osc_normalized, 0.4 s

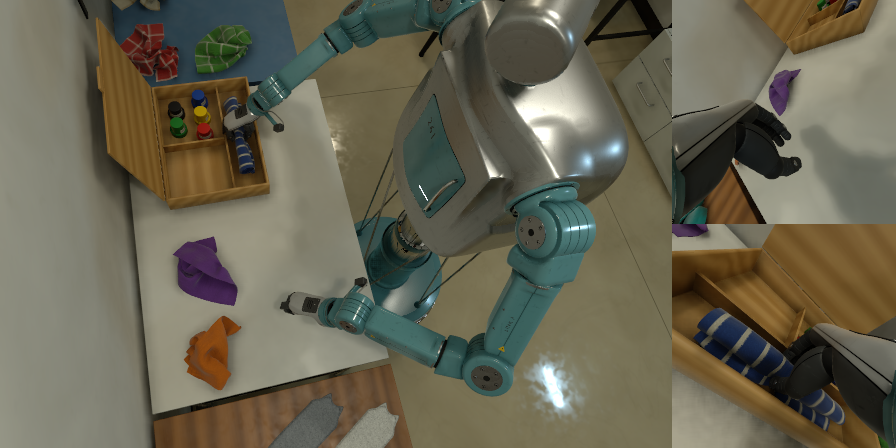R 484 -355 28, 0 0 -100, 100 -6 0, 10, tips 14 31 124, 21 55 125, 5 56 125. L 413 194 93, 0 0 -100, -87 49 0, 30, tips 15 -24 124, 21 -70 125, 4 -70 125. Base. Camera 531 404 1275, -20 -33 -92, -96 23 12

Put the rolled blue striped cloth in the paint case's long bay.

[-0.009, -0.001, 0.009, 0.000, -0.003, 0.023, 0.71, -0.007, -0.134, 0.031, 0.004, 0.132, 0.024, -0.004, 0.100, 0.014, 0.000, 0.000, 0.000, 0.000, 0.000, 0.000, 0.37, 0.000, 0.000, 0.000, 0.000, 0.000, 0.000, 0.000, 0.000, 0.000, 0.000, 0.000, 0.000]
